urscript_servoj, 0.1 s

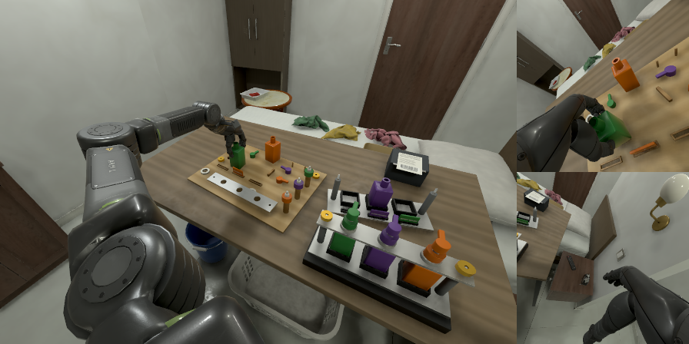R joints 14 119 16 121 107 -67 38, 363 -333 1191, 0 0 -100, 100 0 0, 96, tips 15 -12 123, 21 106 124, 4 106 125, -13 107 122, -28 104 102. L joints 103 91 -109 68 95 -45 -2, 402 715 933, 0 -1 -100, -93 -38 0, 46, tips 15 -18 124, 24 -79 126, 6 -79 125, -10 -40 65, -21 -39 59. Torso joints 294. Base. Head 54 37. Camera 60 72 1397, 45 64 -62, 81 -59 -3
servoj([0.2505, 2.0712, 0.2743, 2.1177, 1.8741, -1.1725, 0.6638]) # right
rq_move(0) # right
set_thumb([0.015, -0.012, 0.123]) # right
set_index([0.021, 0.106, 0.124]) # right
set_middle([0.004, 0.106, 0.125]) # right
set_ring([-0.013, 0.107, 0.122]) # right
set_little([-0.028, 0.104, 0.102]) # right
servoj([1.7974, 1.5953, -1.9031, 1.1832, 1.6527, -0.7901, -0.0429]) # left
rq_move(133) # left
set_thumb([0.015, -0.018, 0.124]) # left
set_index([0.024, -0.079, 0.126]) # left
set_middle([0.006, -0.079, 0.125]) # left
set_ring([-0.010, -0.040, 0.065]) # left
set_little([-0.021, -0.039, 0.059]) # left
set_torso([0.294])
set_base([0.000, 0.000, 0.0000])
set_head([0.9423, 0.6475])

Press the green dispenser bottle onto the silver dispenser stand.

servoj([1.7965, 1.5944, -1.9034, 1.1811, 1.6546, -0.7886, -0.0448]) # left
rq_move(136) # left
set_thumb([0.014, -0.013, 0.125]) # left
set_index([0.024, -0.080, 0.126]) # left
set_middle([0.006, -0.079, 0.126]) # left
set_ring([-0.010, -0.040, 0.066]) # left
set_base([0.000, 0.000, -0.0005])
